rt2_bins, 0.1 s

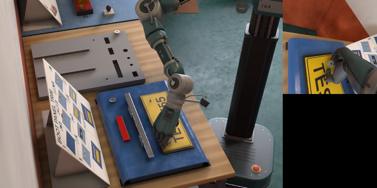R 566 -280 44, -2 -3 -100, 98 -20 -2, 19, tips 17 24 107, 17 71 108, 7 43 74, -10 40 66, -21 39 59. Base. Camera 1623 -111 1271, -71 -18 -68, -26 97 1

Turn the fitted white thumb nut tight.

0 128 128 128 128 128 153 205 128 128 128 128 128 128 128 128 128 128 128 128 128 128 128 128 128 128
